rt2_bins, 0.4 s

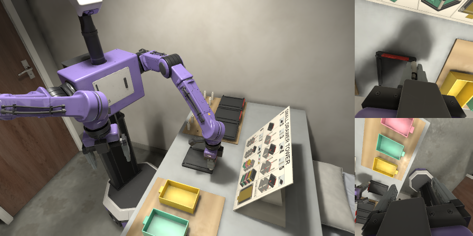R 473 -267 327, 0 0 -100, -58 -82 0, 94. L 621 95 64, 0 0 -100, 33 -94 0, 16. Base. Camera 941 -434 821, -55 57 -62, 75 65 -7

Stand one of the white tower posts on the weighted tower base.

0 128 128 128 128 128 128 0 128 129 124 128 128 128 254 128 128 128
